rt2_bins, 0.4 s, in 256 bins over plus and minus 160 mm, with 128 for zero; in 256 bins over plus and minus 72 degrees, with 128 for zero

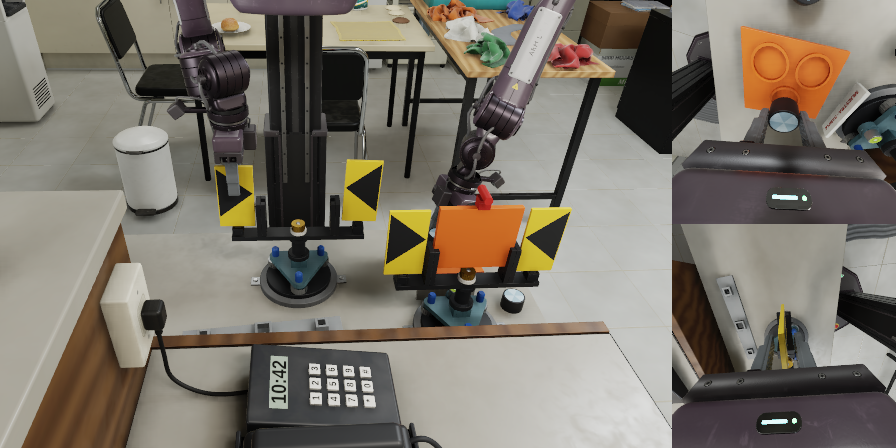R 335 -114 244, -1 0 -100, -100 0 1, 28. L 284 306 76, 5 -25 -97, 98 21 0, 42. Base. Camera 1193 -2 764, -81 7 -58, 7 100 3

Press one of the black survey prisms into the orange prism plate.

0 128 128 128 128 128 128 190 128 128 127 128 128 128 180 128 128 128
